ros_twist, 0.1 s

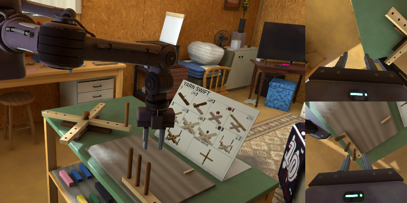R 411 -497 197, 1 0 -100, 88 -47 0, 36. L 448 386 206, 0 0 -100, -30 -95 0, 52. Base. Camera -63 -1128 647, 55 76 -36, 83 -56 9

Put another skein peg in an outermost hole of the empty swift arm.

right_twist: {linear: {x: -0.074, y: -0.069, z: -0.043}, angular: {x: 0.00, y: -0.01, z: 0.05}}
right_gripper: {position: 0.036}
left_twist: {linear: {x: 0.000, y: 0.000, z: 0.000}, angular: {x: 0.00, y: 0.00, z: 0.00}}
left_gripper: {position: 0.052}
cmd_vel: {linear: {x: 0.000, y: 0.000}, angular: {z: 0.00}}
